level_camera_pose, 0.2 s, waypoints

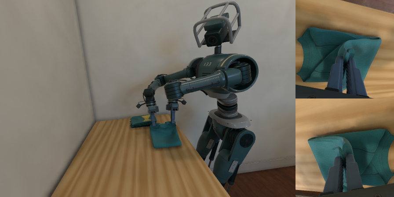R 9 403 949, 7 96 -28, -9 28 95, 7. L 137 402 967, -10 94 -31, 10 -30 -95, 8. Base. Camera 510, -2 23 97, 100 7 0
R502601487507596472491528595007 L534601492490594469510470405008 B500500500

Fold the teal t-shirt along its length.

R502604489508595469491532594007 L534603493491593466510466406007
